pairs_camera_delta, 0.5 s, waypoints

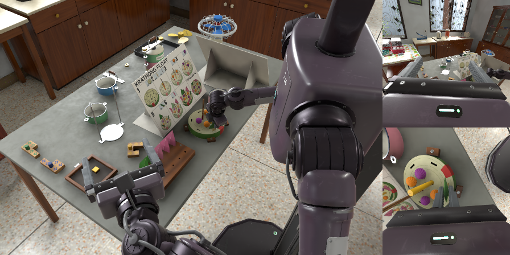R 113 -15 1360, 2 45 89, 43 80 -41, 10. L -147 54 579, -41 -60 69, 91 -29 29, 110. Base. Camera 1041, 0 -70 -71

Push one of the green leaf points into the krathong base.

R: position x=+0 y=+15 z=+15 rotation rx=+0.0 ry=-0.1 rz=+0.0 grip=-10 | L: position x=+0 y=+0 z=+0 rotation rx=+0.0 ry=-0.1 rz=+0.1 | base forward=+0 left=+0 turn_left=+0.0
